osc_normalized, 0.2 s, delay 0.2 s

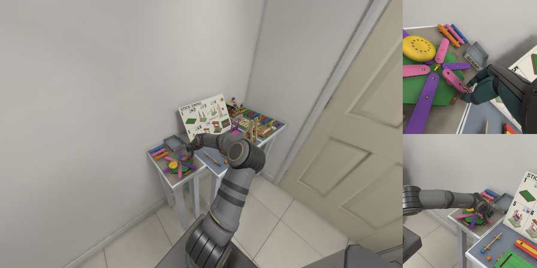R 462 -298 818, 0 0 -100, 99 -16 0, 7, tips 12 26 105, 13 54 106, 6 37 56. Base. Camera -1 94 1440, 54 -58 -60, -73 -68 0

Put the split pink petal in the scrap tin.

[0.000, 0.000, 0.000, 0.000, 0.000, 0.000, 1.00, 0.000, 0.000, 0.000, 0.000, 0.000, 0.000, 0.000, 0.000, 0.000, 0.000, 0.000, 0.000]
